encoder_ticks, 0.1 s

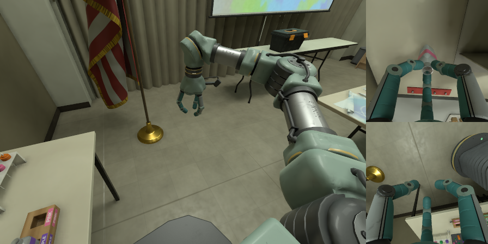R joints 100 52 -91 86 -126 120 51, 532 -351 285, 0 -1 -100, -54 84 0, 35, tips 0 -26 146, 22 13 146, -22 13 146. L joints 105 113 -112 77 -124 97 -129, 138 745 116, -1 0 -100, 42 -91 0, 16, tips 0 17 145, 14 -8 145, -13 -8 145. Torso joints 378. Base. Camera 97 -43 663, 66 -40 -64, -52 -86 0
3183,2636,1017,3030,617,3418,2631,35,0,-26,146,22,13,146,-22,13,146,3245,3337,774,2926,638,3156,579,16,0,17,145,14,-8,145,-13,-8,145,378,0,0,2048

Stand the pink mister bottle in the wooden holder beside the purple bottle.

3189,2634,1021,3026,612,3432,2622,35,0,-26,146,23,13,146,-23,13,146,3241,3339,789,2931,630,3172,574,2,0,11,142,5,-4,141,-4,-2,140,399,0,0,2048
